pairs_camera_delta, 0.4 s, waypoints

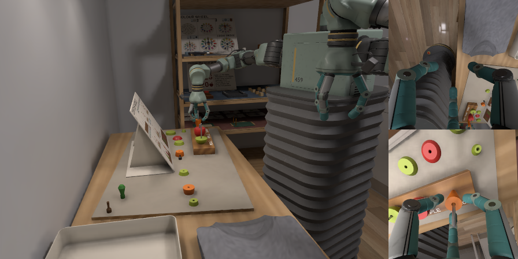R 21 -61 1470, 2 95 30, 73 -22 64, 43, tips 0 -29 146, 26 15 147, -26 15 147. L 332 -43 651, 3 95 30, -77 21 -61, 66, tips 0 41 146, 36 -21 146, -35 -20 146. Base. Camera 1306, -3 -95 -30

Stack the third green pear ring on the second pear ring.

R: position x=-15 y=-70 z=-17 rotation rx=+0.0 ry=+0.0 rz=+0.0 grip=+17 thumb thumb_x=+0 thumb_y=-13 thumb_z=+0 index index_x=+11 index_y=+6 index_z=+0 middle middle_x=-10 middle_y=+6 middle_z=+0 | L: position x=+0 y=+0 z=+0 rotation rx=+0.0 ry=+0.0 rz=+0.0 grip=+1 thumb thumb_x=+0 thumb_y=+0 thumb_z=+0 index index_x=+0 index_y=+0 index_z=+0 middle middle_x=+0 middle_y=+0 middle_z=+0 | base forward=+0 left=+0 turn_left=+0.0
